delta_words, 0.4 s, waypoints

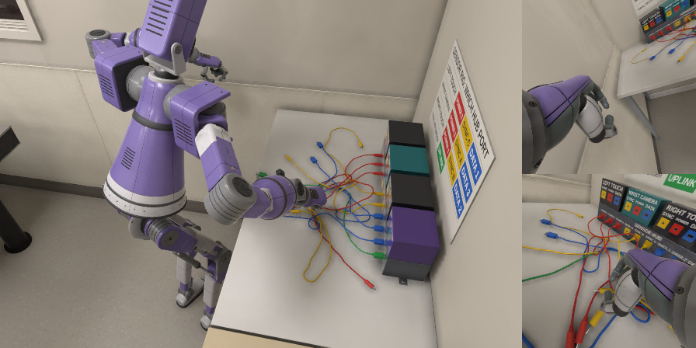R 137 1013 905, -10 95 31, 95 0 30, 11, tips 17 28 107, 17 65 108, 7 43 74, -10 40 66. L -205 852 1453, 18 98 3, -96 19 -19, 7, tips 17 -31 106, 18 -63 108, 6 -43 74, -10 -40 66. Base. Camera 1041, -2 69 72, 100 3 0

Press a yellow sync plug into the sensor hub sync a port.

R left 2 down 26 away 4 tipaway 0 open 1t500500500i500500500m500500500r500500500 L right 0t500500500i500500500m500500500r500500500 B500500500
